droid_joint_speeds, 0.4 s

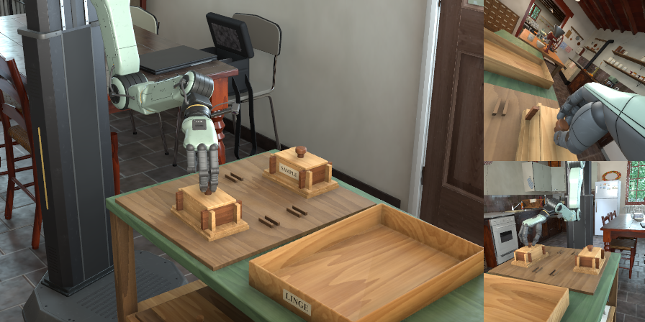R joints 13 8 104 -30 -68 35, 629 -217 112, 18 -21 -96, 64 -72 28, 21, tips 20 33 148, 31 73 150, 8 73 150, -14 51 68. Torso joints 668. Base. Camera 1750 -1532 913, -56 73 -39, 79 61 0

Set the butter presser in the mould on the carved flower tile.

[0.00, 0.01, 0.04, 0.01, -0.04, -0.02, 0.60, -0.001, -0.044, 0.003, 0.001, 0.045, 0.003, 0.000, 0.042, 0.003, 0.000, 0.000, 0.014, 0.000, 0.000, 0.000, 0.000]
